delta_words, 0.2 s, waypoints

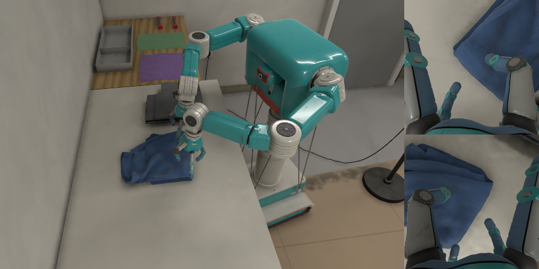R -79 854 944, -13 99 4, 96 14 -24, 68, tips 0 -41 123, 94 0 111, 0 40 123, -94 0 110. L -51 858 766, -15 99 -1, -98 -15 -14, 56, tips 0 35 123, 93 0 111, 0 -35 123, -97 0 108. Base. Camera 946, 0 69 72, 100 0 0

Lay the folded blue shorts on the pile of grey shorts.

R down 10 near 4 tipaway 0 open 1t500501499i503500498m500500500r497500497 L left 3 down 9 away 1 tipaway 0 open 1i504500496m500500500r500500501
